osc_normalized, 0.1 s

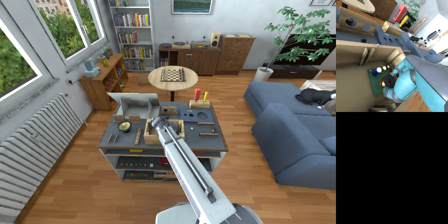R 630 165 102, 1 0 -100, 61 -79 1, 14, tips 15 22 122, 15 68 123, 7 33 70, -8 29 64, -17 31 56. Base. Camera 36 174 879, 73 2 -69, 2 -100 0

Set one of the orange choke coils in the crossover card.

[0.002, 0.000, -0.015, 0.000, 0.000, 0.000, 1.00, 0.000, 0.000, 0.000, 0.000, 0.000, 0.000, 0.000, 0.000, 0.000, 0.000, 0.000, 0.000, 0.000, 0.000, 0.000, 0.000, 0.000, 0.000]
